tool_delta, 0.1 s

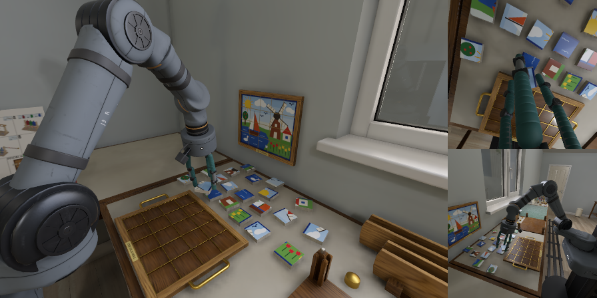R -63 364 629, 7 97 24, 97 -12 22, 61. Base. Camera 431, 0 37 93, 100 1 0

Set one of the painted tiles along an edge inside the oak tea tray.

R449496488508506463496 B500500500
